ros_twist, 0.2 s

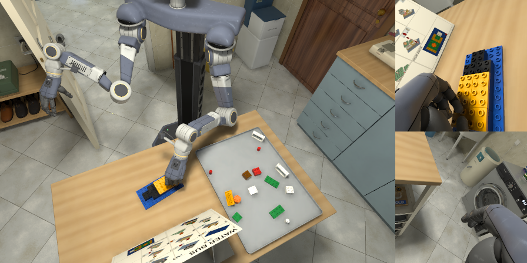R 470 -400 1041, 0 0 -100, 100 0 0, 96, tips 15 -12 123, 21 106 124, 4 106 125, -13 107 122, -28 104 102. L 560 190 901, 1 0 -100, -100 4 -1, 0, tips 18 -36 106, 18 -57 108, 6 -43 74, -10 -40 66, -21 -39 59. Base. Camera 912 404 1845, -55 -18 -82, -36 93 4

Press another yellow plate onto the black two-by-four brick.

right_twist: {linear: {x: 0.000, y: 0.000, z: 0.000}, angular: {x: 0.00, y: 0.00, z: 0.00}}
right_gripper: {position: 0.096}
right_thumb: {thumb_x: 0.000, thumb_y: 0.000, thumb_z: 0.000}
right_index: {index_x: 0.000, index_y: 0.000, index_z: 0.000}
right_middle: {middle_x: 0.000, middle_y: 0.000, middle_z: 0.000}
right_ring: {ring_x: 0.000, ring_y: 0.000, ring_z: 0.000}
right_little: {little_x: 0.000, little_y: 0.000, little_z: 0.000}
left_twist: {linear: {x: 0.000, y: -0.001, z: -0.003}, angular: {x: -0.01, y: 0.03, z: 0.53}}
left_gripper: {position: 0.000}
left_thumb: {thumb_x: 0.000, thumb_y: 0.000, thumb_z: 0.000}
left_index: {index_x: 0.000, index_y: 0.000, index_z: 0.000}
left_middle: {middle_x: 0.000, middle_y: 0.000, middle_z: 0.000}
left_ring: {ring_x: 0.000, ring_y: 0.000, ring_z: 0.000}
left_little: {little_x: 0.000, little_y: 0.000, little_z: 0.000}
cmd_vel: {linear: {x: 0.000, y: 0.000}, angular: {z: 0.00}}
